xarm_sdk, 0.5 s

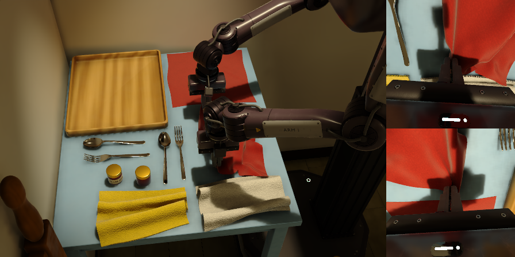R 388 -155 34, 0 0 -100, 100 0 0, 2. L 389 72 34, 0 0 -100, -100 0 0, 2. Base. Camera 548 810 1039, -8 -65 -75, -99 12 0
right.set_servo_cartesian([387.9, -155.0, 34.2, 179.9, -0.1, 90.0])
right.set_gripper_position(14)
left.set_servo_cartesian([389.2, 72.2, 34.4, 179.8, 0.0, -90.2])
left.set_gripper_position(16)
base.move(0.0, 0.0, 0.0)

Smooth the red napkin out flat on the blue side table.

right.set_servo_cartesian([359.9, -156.6, 107.7, 178.3, 0.0, 90.0])
right.set_gripper_position(22)
left.set_servo_cartesian([361.1, 74.3, 107.9, 181.7, 0.2, -90.2])
left.set_gripper_position(23)
base.move(0.1, 0.1, 0.0)
